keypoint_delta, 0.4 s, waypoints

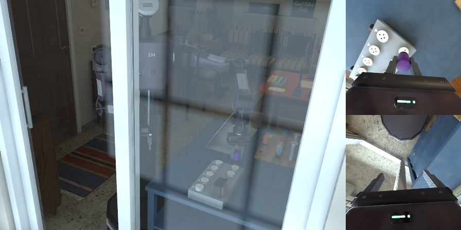R -149 834 1468, 0 100 0, 99 0 11, 110. L 347 834 1416, 0 100 0, 100 0 8, 33. Base. Camera 961, 1 40 91, 100 -3 0

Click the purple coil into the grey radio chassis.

R500500500500500500500500500 L501513500467499498532500503 B500500500
